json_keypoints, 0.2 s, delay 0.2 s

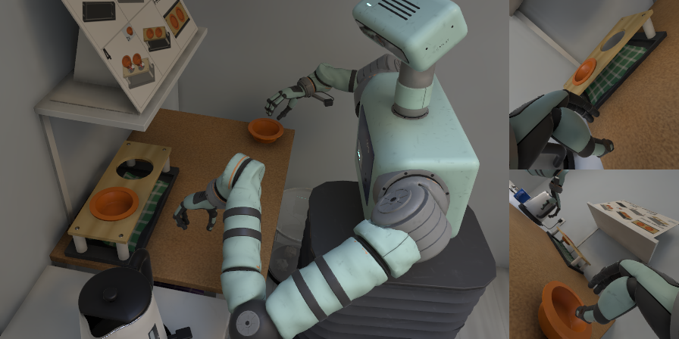R 278 -443 900, 50 31 -81, 68 44 59, 32, tips 13 17 105, 18 62 106, 3 61 105. L 443 66 923, 0 0 -100, -99 12 0, 40, tips 12 -13 105, 18 -66 106, 3 -66 106. Base. Camera 331 772 1692, 0 -77 -64, -100 -6 7
{"right": {"points": [217.7, -479.4, 997.2, 260.4, -454.2, 884.8, 295.8, -431.4, 915.4], "thumb": [13.3, 16.7, 105.0], "index": [17.6, 61.6, 105.5], "middle": [3.0, 61.1, 104.9]}, "left": {"points": [442.8, 66.0, 1043.4, 412.7, 69.1, 923.4, 472.5, 62.1, 923.4], "thumb": [12.5, -13.0, 104.7], "index": [18.0, -65.5, 105.8], "middle": [3.0, -66.1, 105.7]}, "base": [0.0, 0.0, 0.000]}

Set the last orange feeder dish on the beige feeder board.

{"right": {"points": [184.1, -497.6, 985.3, 227.0, -472.6, 872.9, 263.5, -451.3, 903.8], "thumb": [13.2, 16.9, 105.0], "index": [17.5, 61.7, 105.5], "middle": [3.0, 61.2, 104.9]}, "left": {"points": [443.0, 65.8, 1043.1, 412.8, 69.0, 923.1, 472.9, 61.9, 923.1], "thumb": [12.6, -12.3, 104.7], "index": [18.0, -65.6, 105.8], "middle": [3.1, -66.3, 105.6]}, "base": [0.1, 0.1, 0.000]}
